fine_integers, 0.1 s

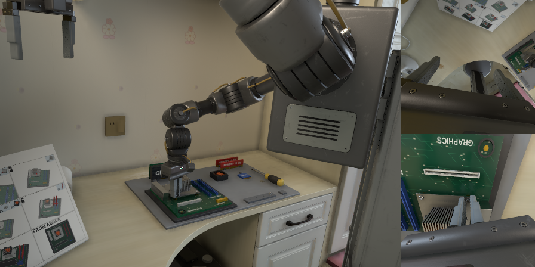R 508 -184 812, 0 0 -100, 28 96 0, 10. L 556 309 1306, 0 0 -100, 0 -100 0, 110. Base. Camera 9 787 1351, 38 -88 -27, -91 -41 7
50848,-18367,81204,-4517,-31082,72,1028,55592,30950,130628,31415,-2,-16,11000,0,0,0

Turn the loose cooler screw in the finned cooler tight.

50787,-18332,81189,-4484,-31085,47,2238,55577,30973,130634,31413,4,-14,11000,-1,-2,1
